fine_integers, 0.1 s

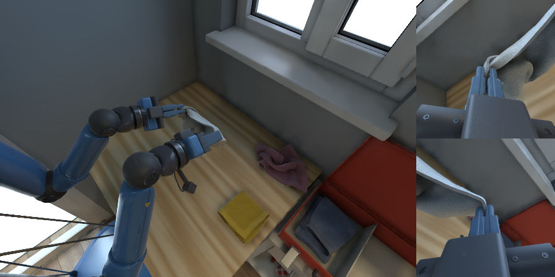R 559 -85 1034, 94 2 -34, 29 -57 77, 3. L 559 88 1012, 94 -14 -30, -31 -69 -65, 7. Base. Camera 327 -321 1472, 39 45 -80, 75 -66 -1
55906,-8465,103449,19609,10440,13873,293,55873,8837,101240,-20523,9960,-15966,668,0,0,0

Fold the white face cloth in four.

56175,-8896,104773,19452,10679,12844,342,55652,7959,100134,-21284,9495,-17018,541,-14,-12,3
